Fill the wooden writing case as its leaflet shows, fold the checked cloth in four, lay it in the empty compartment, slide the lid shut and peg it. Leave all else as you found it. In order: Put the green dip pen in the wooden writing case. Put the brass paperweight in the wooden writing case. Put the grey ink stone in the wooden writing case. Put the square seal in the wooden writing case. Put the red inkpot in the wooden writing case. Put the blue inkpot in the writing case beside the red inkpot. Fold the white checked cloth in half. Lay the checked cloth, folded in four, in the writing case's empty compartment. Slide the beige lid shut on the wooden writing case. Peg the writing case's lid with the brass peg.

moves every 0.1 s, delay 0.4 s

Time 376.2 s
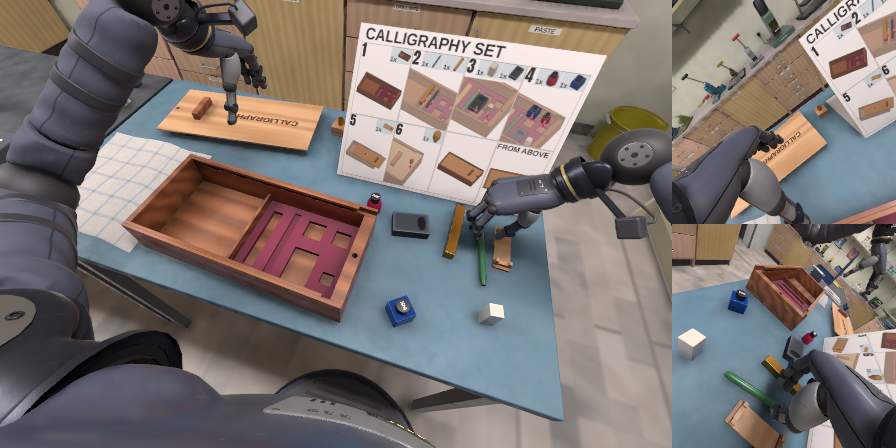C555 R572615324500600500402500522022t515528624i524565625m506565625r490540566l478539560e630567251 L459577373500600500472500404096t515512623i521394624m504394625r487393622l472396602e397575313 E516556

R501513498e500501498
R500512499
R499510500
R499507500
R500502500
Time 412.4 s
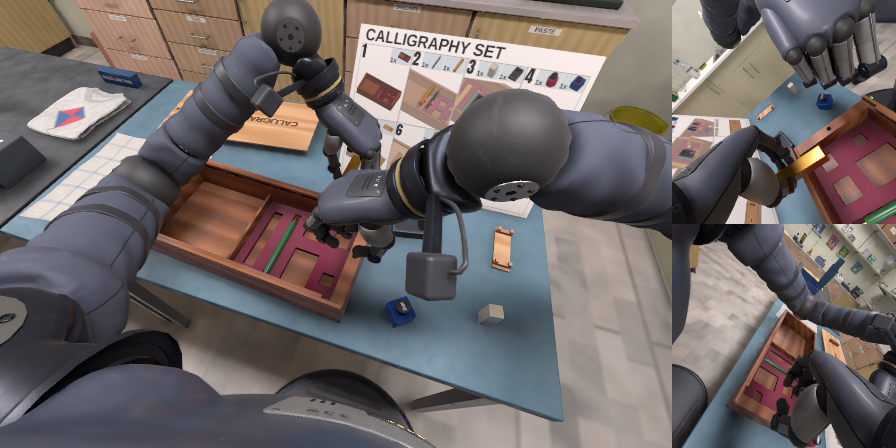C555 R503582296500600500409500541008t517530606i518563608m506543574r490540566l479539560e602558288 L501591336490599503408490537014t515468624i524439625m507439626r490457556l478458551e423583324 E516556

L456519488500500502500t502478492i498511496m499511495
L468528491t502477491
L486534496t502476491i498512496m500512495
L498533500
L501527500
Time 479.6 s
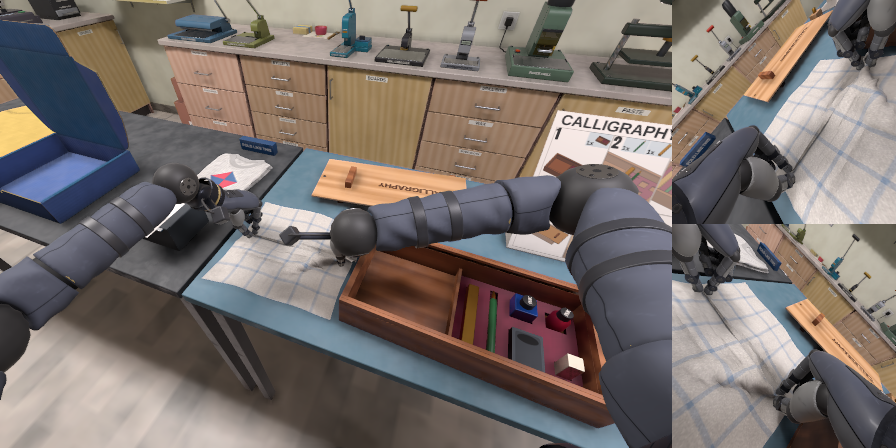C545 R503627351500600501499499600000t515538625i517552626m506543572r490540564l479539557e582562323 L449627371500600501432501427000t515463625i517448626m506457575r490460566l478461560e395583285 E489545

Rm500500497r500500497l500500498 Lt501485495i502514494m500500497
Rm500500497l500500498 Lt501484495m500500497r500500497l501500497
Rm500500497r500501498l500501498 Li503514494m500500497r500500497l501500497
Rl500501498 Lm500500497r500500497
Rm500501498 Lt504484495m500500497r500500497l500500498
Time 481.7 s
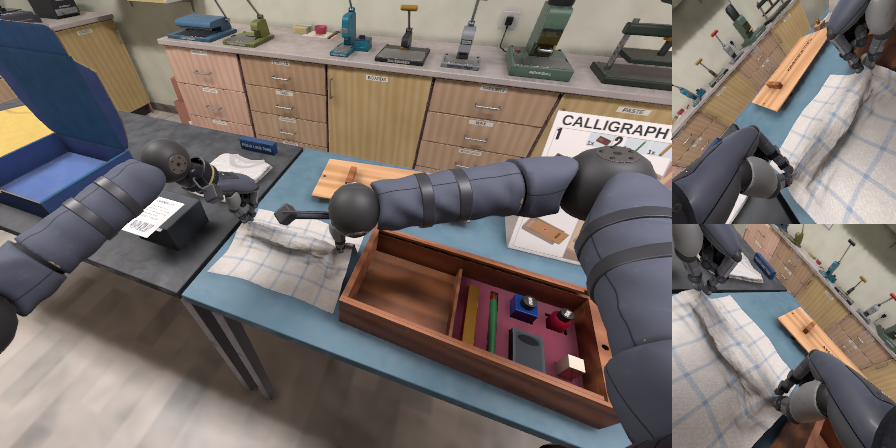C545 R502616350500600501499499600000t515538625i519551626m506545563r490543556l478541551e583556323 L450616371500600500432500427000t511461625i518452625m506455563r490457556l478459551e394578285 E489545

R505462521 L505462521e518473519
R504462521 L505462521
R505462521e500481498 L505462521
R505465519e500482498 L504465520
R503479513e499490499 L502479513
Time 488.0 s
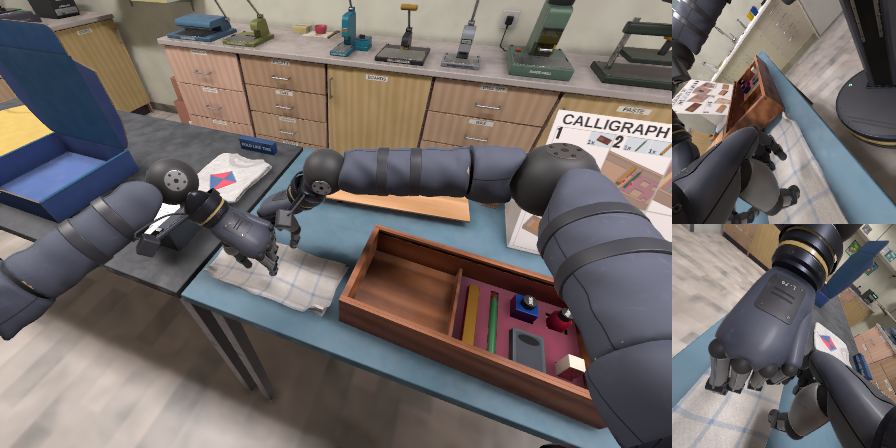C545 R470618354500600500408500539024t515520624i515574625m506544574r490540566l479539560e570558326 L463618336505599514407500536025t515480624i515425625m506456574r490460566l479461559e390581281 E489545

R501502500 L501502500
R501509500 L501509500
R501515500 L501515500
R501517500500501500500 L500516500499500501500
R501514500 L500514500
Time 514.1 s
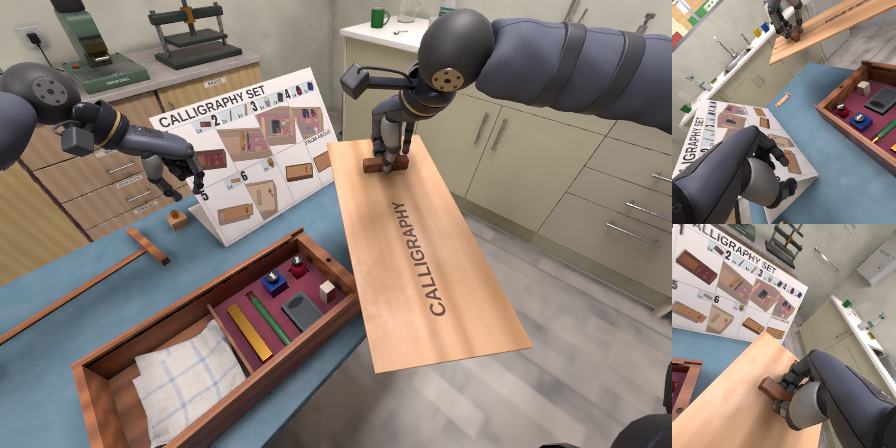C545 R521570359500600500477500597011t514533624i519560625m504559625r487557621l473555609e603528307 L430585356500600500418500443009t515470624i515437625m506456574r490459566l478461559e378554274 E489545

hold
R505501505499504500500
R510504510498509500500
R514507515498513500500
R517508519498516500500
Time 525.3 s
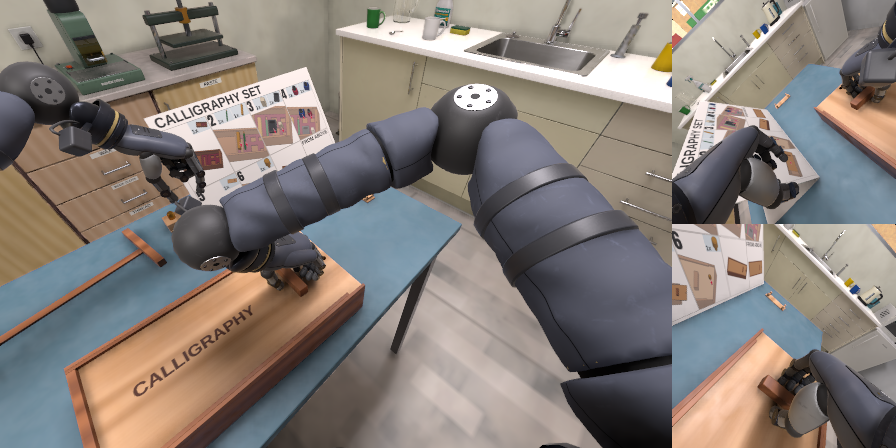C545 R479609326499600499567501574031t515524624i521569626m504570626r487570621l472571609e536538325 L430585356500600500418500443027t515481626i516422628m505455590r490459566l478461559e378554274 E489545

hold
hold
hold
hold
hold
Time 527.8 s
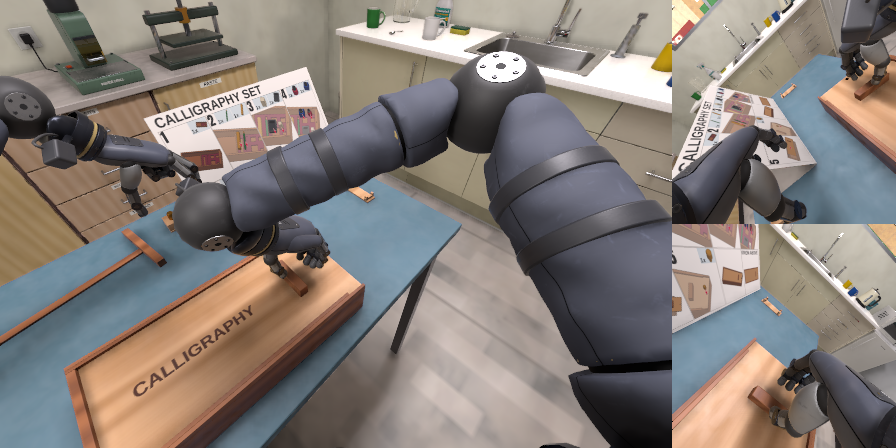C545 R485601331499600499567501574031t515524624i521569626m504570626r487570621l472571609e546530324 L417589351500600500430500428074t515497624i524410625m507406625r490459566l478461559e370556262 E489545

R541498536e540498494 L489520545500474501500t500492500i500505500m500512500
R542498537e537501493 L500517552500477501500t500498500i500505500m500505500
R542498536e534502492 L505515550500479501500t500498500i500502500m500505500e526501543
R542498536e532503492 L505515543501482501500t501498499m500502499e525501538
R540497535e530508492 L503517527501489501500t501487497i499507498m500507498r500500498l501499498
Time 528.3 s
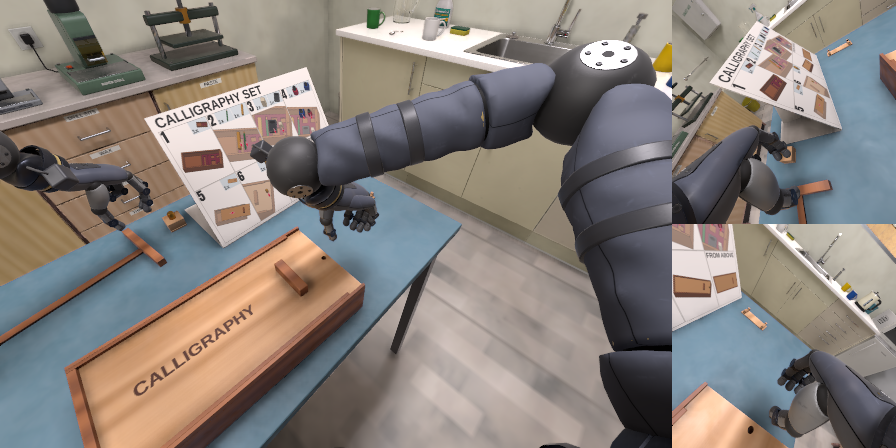C545 R505599349500600500567500574031t515524624i521569626m504570626r487570621l472571609e565529324 L398599356501600500470500405040t515480624i524428625m506423625r490459566l478461559e368558258 E489545

R539497533 L502518511t500497500i500502500m500502500r500500501l501500500
R532498526 L501512503t501491498i499505499m500504499r500500499l501499499
R522498519 Lt500506502i500496501m500498501r500500501l500500501
R511499510 Ll500500501
hold
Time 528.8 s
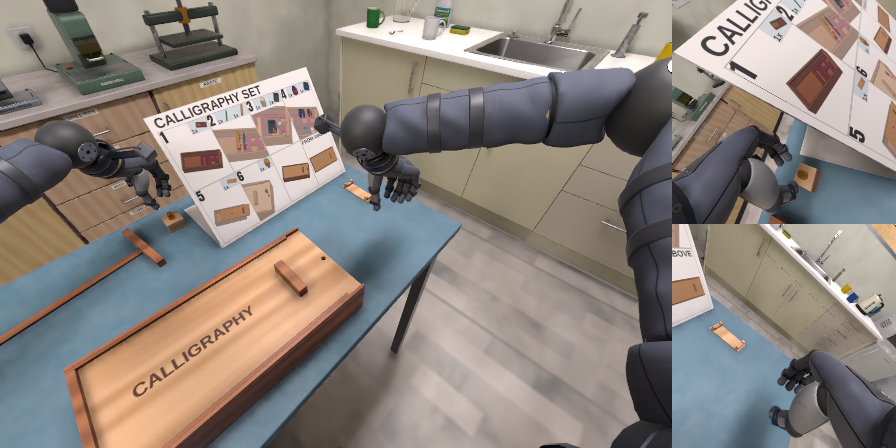C545 R529598370500600499567500574031t515524624i521569626m504570626r487570621l472571609e585531318 L398609379500600499505499400021t515470623i523435624m506433624r490459565l479461558e380561276 E489545

hold
hold
hold
L500507500
L500514500
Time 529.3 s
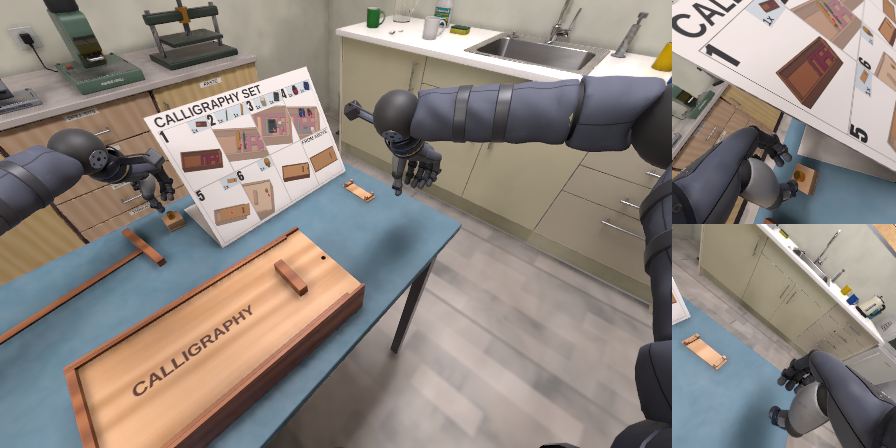C545 R537597377500600500567500574031t515524624i521569626m504570626r487570621l472571609e589533317 L399611379500600500505500400027t515474625i523432625m506432625r490459566l479461559e381561277 E489545

R500500500 L500516499
L500514500
L500512500
L501510500
hold
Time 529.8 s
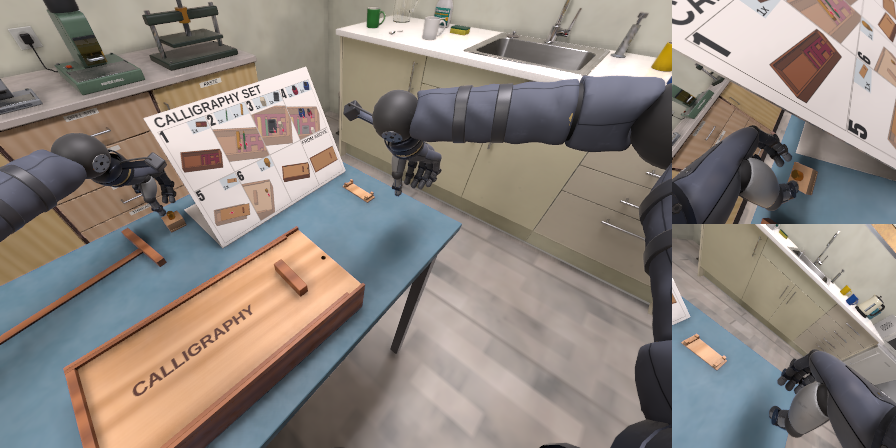C545 R537597377500600500567500574031t515524624i521569626m504570626r487570621l472571609e589533317 L398614379500600500505500400027t515474625i523432625m506432625r490459566l479461559e381562277 E489545

L500502500
hold
hold
Lt500494500i500504500m500504500
Lt500493500i500511500m500510500
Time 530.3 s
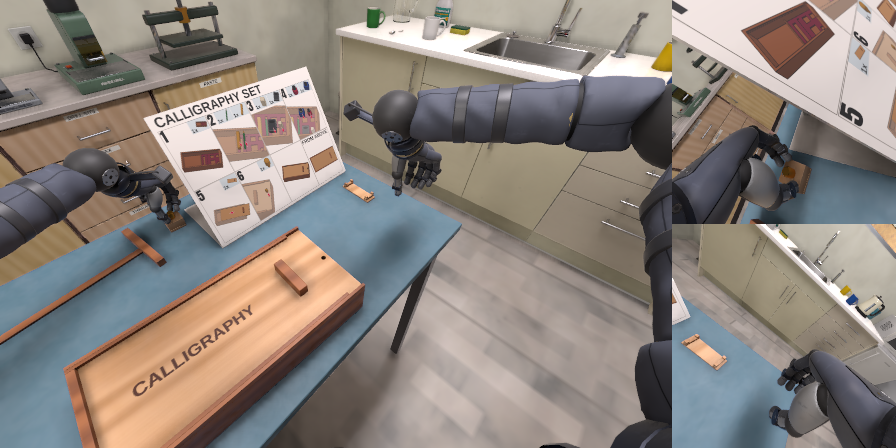C545 R537597377500600500567500574031t515524624i521569626m504570626r487570621l472571609e589533317 L399620379500600500505500400027t515474625i523432625m506432625r490459566l479461559e381565277 E489545

Lm500510500
Lt500494500i500505500m500505500
Lt500495498i500502499m500501499
Lt501485495i499506498m499505497r500500498l500500498
Lt502478491i498511496m499511495r500500497l501500497
Lt502477490i498513495m499512494
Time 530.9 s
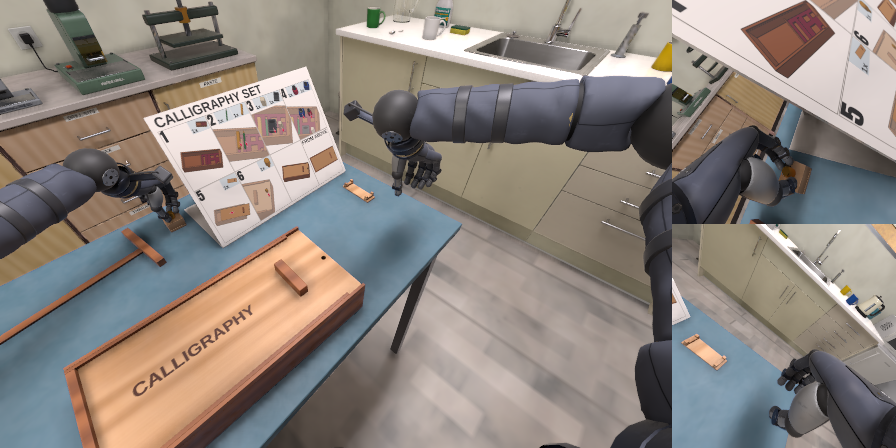C545 R537597377500600500567500574031t515524624i521569626m504570626r487570621l472571609e589533317 L399620379500600500505500400013t515468625i523441626m506440625r490459566l479461559e381565277 E489545

Lt502477490m500512494r500500497l501499497
Lt502478491m500511495r500500497
Lt502480492l500500498
L500497499t502481493i497511495m499510495r500500497l500500498
L500486499t502483494i497510496l500500498
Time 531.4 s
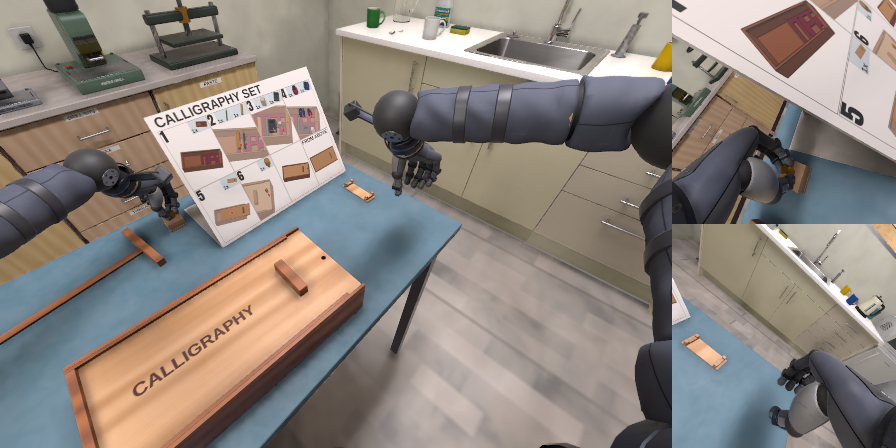C545 R537597377500600500567500574031t515524624i521569626m504570626r487570621l472571609e589532317 L399620379500600500505500400006t516463623i524442625m506442624r490460563l479461557e381565277 E489545

L500473500t502484494m499509496r500499497l500499498e497485498
L500459500t502485494i498509496m499508496l500499498
L500450500t502485495i498509497r500499498
L500446500r500499498l500499499
L500446500t502482493i498510496m500508496l500499499
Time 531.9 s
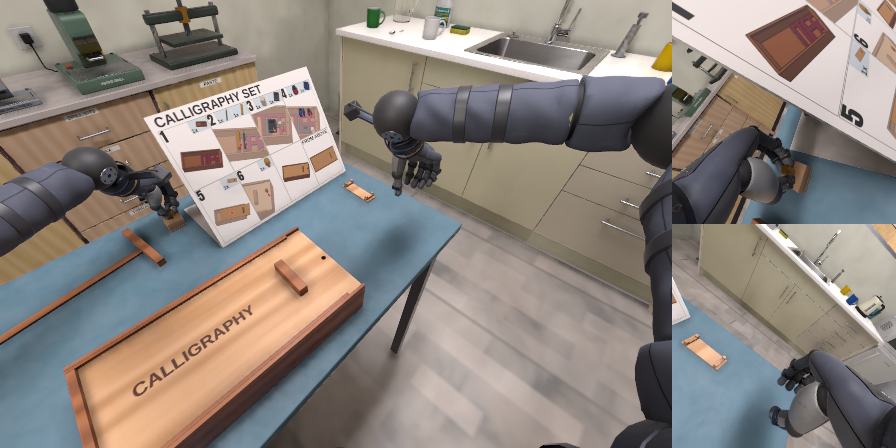C545 R537597377500600500567500574031t515524624i521569626m504570626r487570621l472571609e589532317 L399618379500600500505500400007t515464623i524443625m506442624r490460559l479460553e381564276 E489545

L500446500r499499499
L501447499t502483494r499499499e504474502
L504447496i497510496
L509450491
L519464481
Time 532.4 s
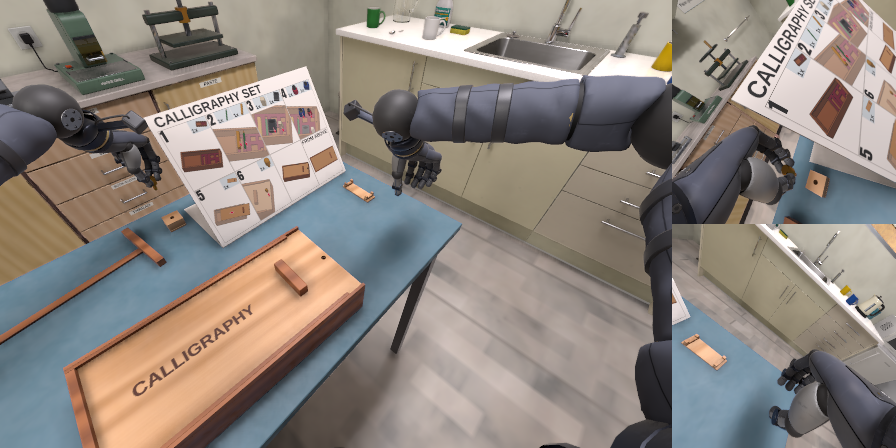C545 R537597377500600500567500574031t515524624i521569626m504570626r487570621l472571609e589532317 L398591379500600500505500400006t515464624i524443625m505442624r490458556l478459551e381553277 E489545

L529480470
L534495464500501500500
L536505462e487501483
L537510462e489502485
L538511462499501499500e491501487
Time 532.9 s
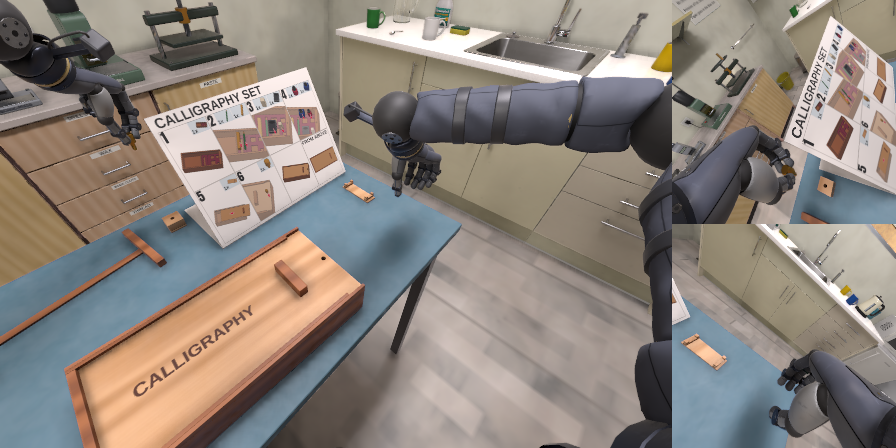C545 R537598377500600500567500574031t515524624i521569626m504570626r487570621l472571609e589533317 L405565373500600500505500400007t515464624i523443625m505443624r489457556l478458551e380542275 E489545

L538511462
L537510463500501499500
L539511465
L541512467499501500500
L544512473499502500500
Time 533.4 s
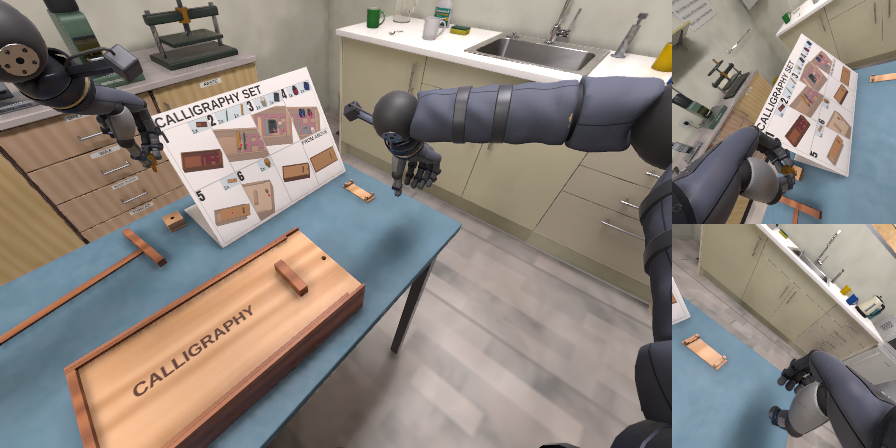C545 R537597377500600500567500574031t515524624i521569626m504570626r487570621l472571609e589533317 L422567355500600500503500400007t515464624i523443625m505443624r489457556l478458551e375542269 E489545

L548512479499502500500e515495521
L550513487499502500500
L551514493
L551515500
L551514505500502500500
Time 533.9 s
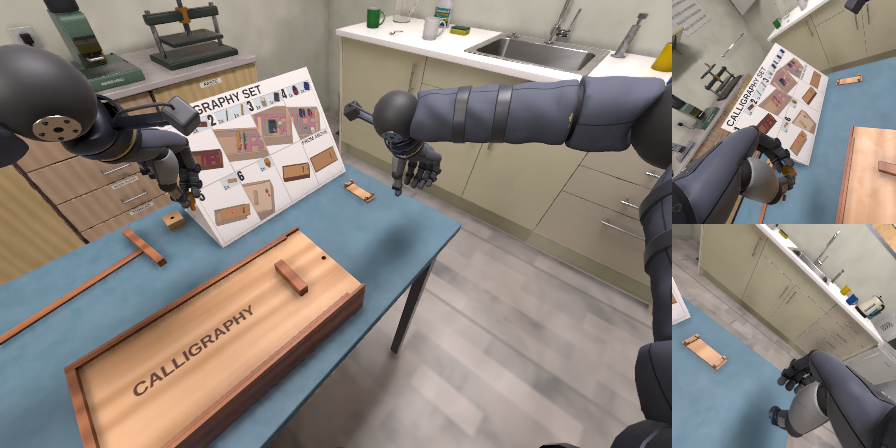C545 R537597377500600500567500574031t515524624i521569626m504570626r487570621l472571609e589533317 L444573337500600501501501400007t515464624i523443625m505443624r489457556l478458551e376542271 E489545

L551513508e540498531
L550514510500502500500
L547517510
L541523509500501499500
L525529505
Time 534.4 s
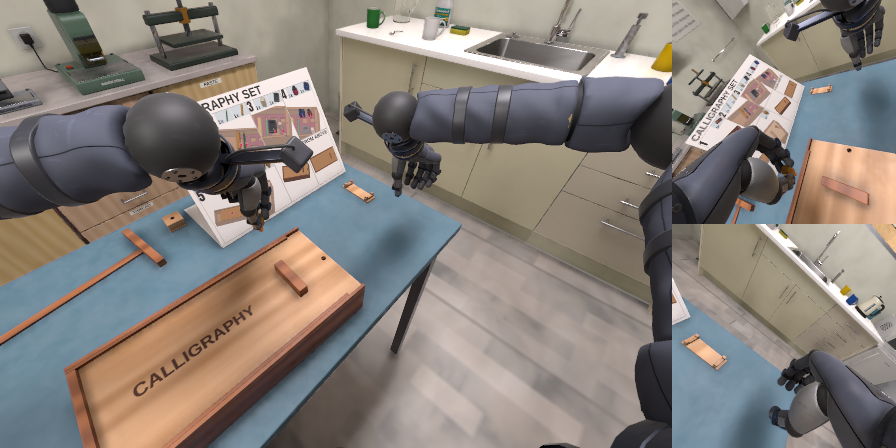C545 R537597377500600500567500574031t515524624i521569626m504570626r487570621l472571609e589533317 L472581334500600500499500400007t515464624i523443625m505443624r489457556l478458551e393542288 E489545

L508532501
L500528500e500513501
L499522499t501484494i498511496m500507497
L500512500
hold
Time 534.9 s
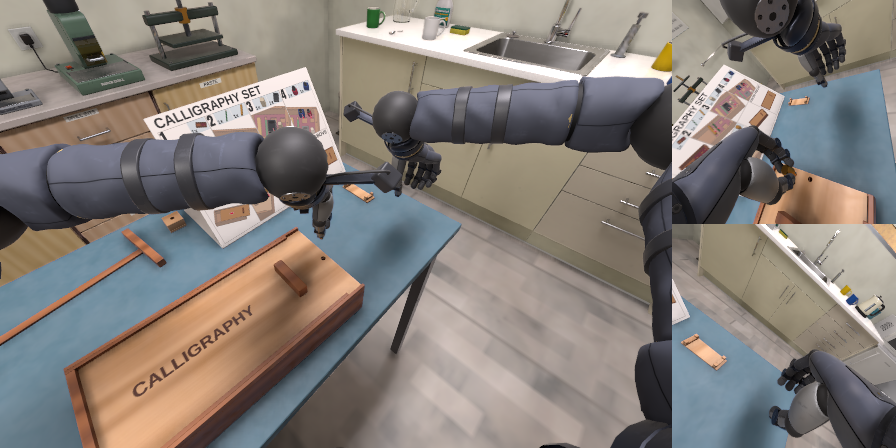C545 R537597377500600500567500574031t515524624i521569626m504570626r487570621l472571609e588533317 L494594338500600499497499400007t515464624i523443625m505443624r489457556l478458551e412548300 E489545

hold
hold
hold
Lt502485495
L499502499
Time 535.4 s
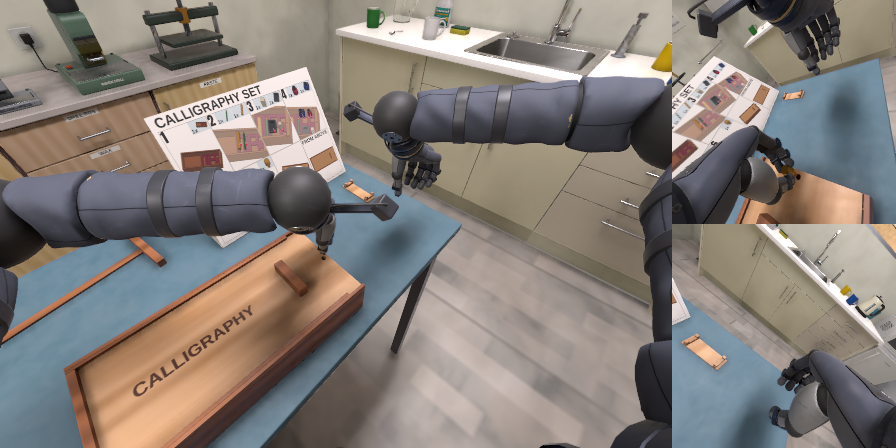C545 R537597377500600500567500574031t515524624i521569626m504570626r487570621l472571609e589533317 L494602339500600500496500400006t515464624i524443625m505442624r489457556l478458551e413551300 E489545

L498506499501500501500i498510496
L498509499
L499508500
L500506500
L500506500
L500508500
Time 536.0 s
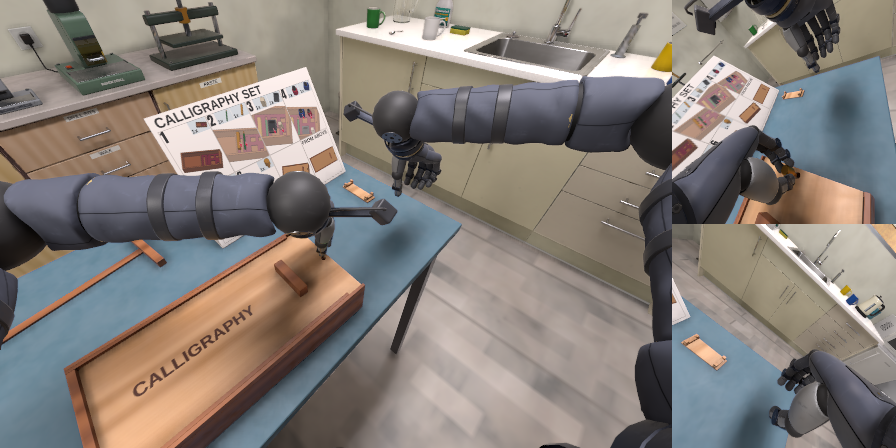C545 R537597377500600500567500574031t515524624i521569626m504570626r487570621l472571609e589533317 L494603338499600500496500400007t515464624i524443625m505442624r489457556l478458551e412551300 E489545

L500509500
L499509500t502486495m501506497
L499510500
L499509500
Lt502484494
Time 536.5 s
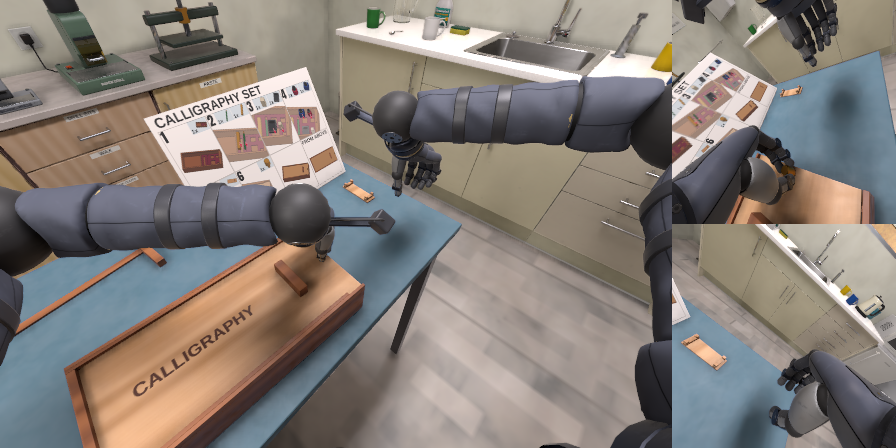C545 R537597377500600500567500574031t515524624i521569626m504570626r487570621l472571609e589533317 L494607338500600501496501400006t515464624i524443625m505443624r489457556l478458551e412554300 E489545

Lt502481493i497510496
Lt503480492i497511495m499507497
Lt503478492i497512495m499508497
L499505500t501489497i499506498m500504499
L499501500t501500500i501500500m501500500
L499500500t500502500i501499500m501499500
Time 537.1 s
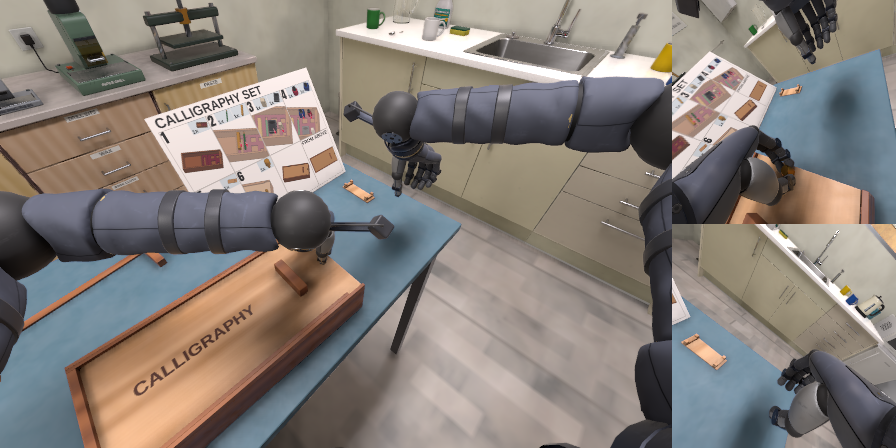C545 R537597377500600500567500574031t515524624i521569626m504570626r487570621l472571609e589533318 L494609339500600501496501400007t515465624i523443624m506443624r489457556l478458551e413555301 E489545

L499500500t500503500i500497500m500497500
Lt500503500i500497500m500496500
Lt500507500i500492500m500492500r500501502l500501501
Li500492500m500493501r500502506l501503503
Lr500501504l501502505
L500496500t500504500i500495501m500495501r500501503
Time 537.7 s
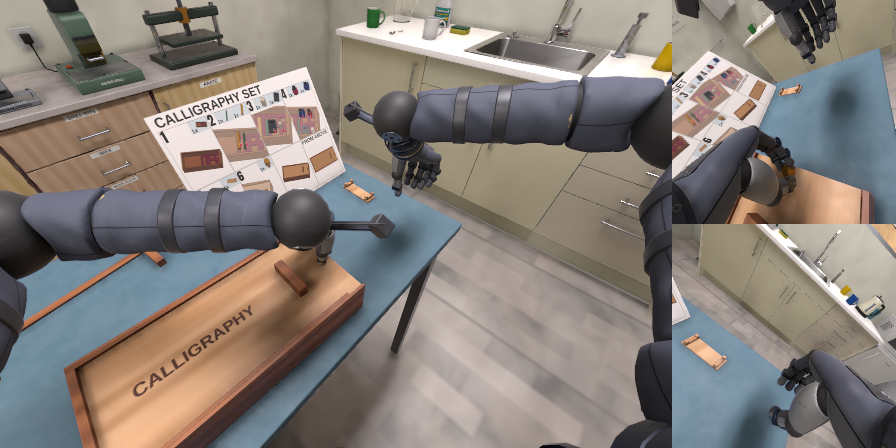C545 R537597377500600500567500574031t515524624i521569626m504570626r487570621l472571609e589533317 L494609338499600501496501400012t515468624i524441625m506441624r489457556l478458551e413555300 E489545

L500484499t500511501i500489501m500488501r500501505
L499471496t500511500i500489500m500488500l500499503e498482499
L494462488t500509500r500500504e492476496
L490457479l500500502e487475493
L486457472i500499500r500500501e484474490
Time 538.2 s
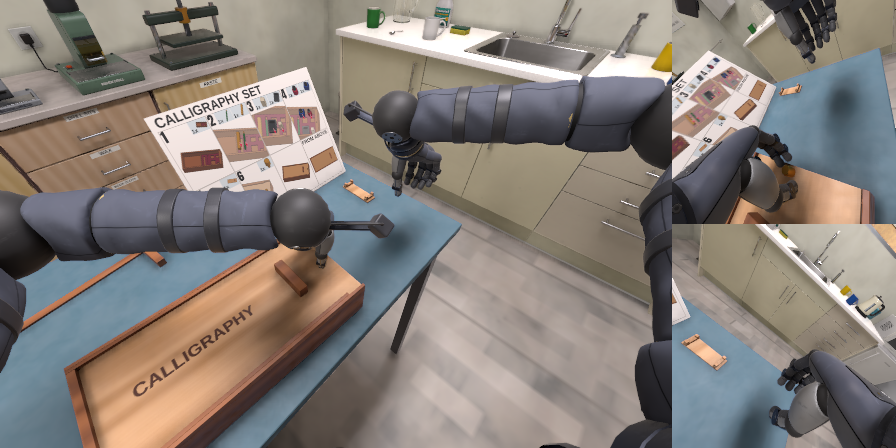C545 R537597377500600500567500574031t515524624i521569626m504570626r487570621l472571609e589533317 L494608338499600501496500400027t515474624i524432625m506432625r490459560l478461555e413555300 E489545

L486461471l501500501
L488469476l501500501
L492479483
L496490491l500501501
hold
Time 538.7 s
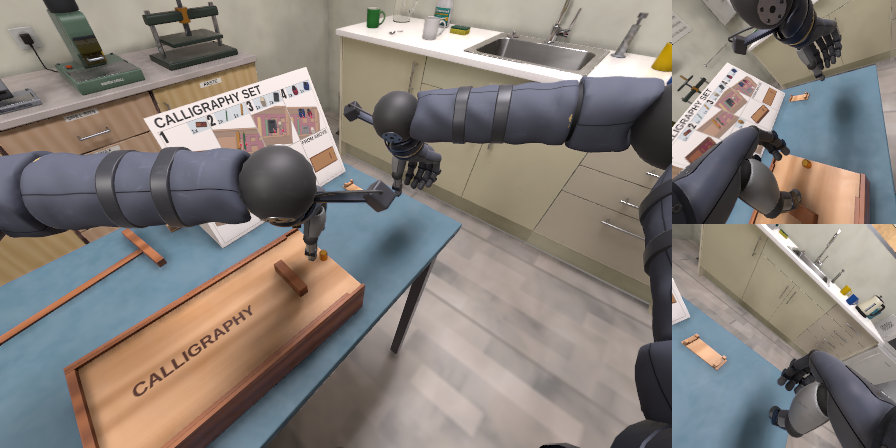C545 R537597377500600500567500574031t515524624i521569626m504570626r487570621l472571609e589533317 L489586329500600501496501400050t515486624i524421625m507421625r490460566l478460558e406540296 E489545

hold
hold
hold
hold
hold
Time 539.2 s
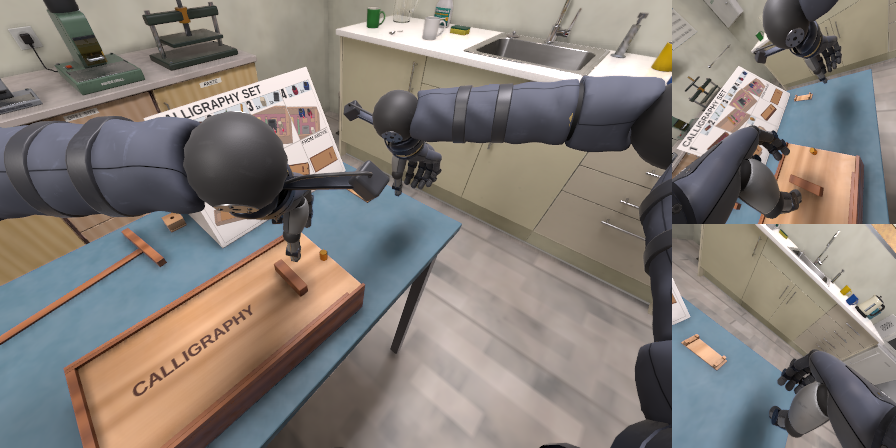C545 R537597377500600500567500574031t515524624i521569626m504570626r487570621l472571609e589533317 L486579322500600501496501400050t515486624i524421625m507421625r490460566l478461560e404537295 E489545

hold
hold
hold
hold
hold
L500499500
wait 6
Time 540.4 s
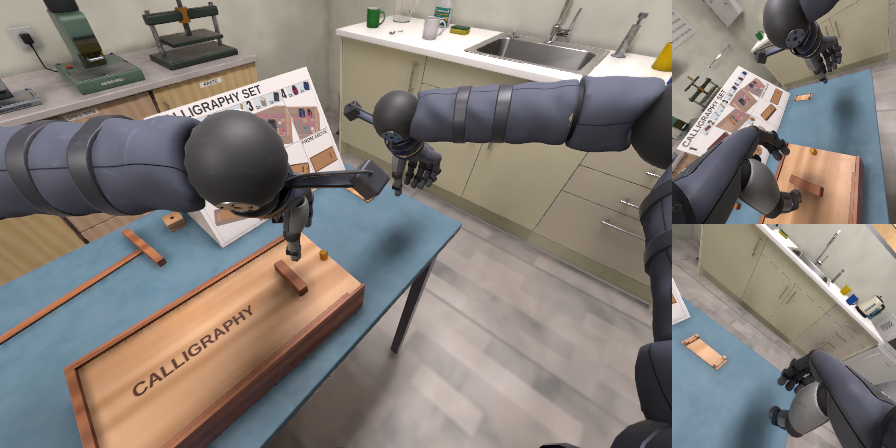C545 R537597377500600500567500574031t515524624i521569626m504570626r487570621l472571609e589533317 L486579323500600501496501400050t515486624i524421625m507421625r490460566l478461560e404537295 E489545

done
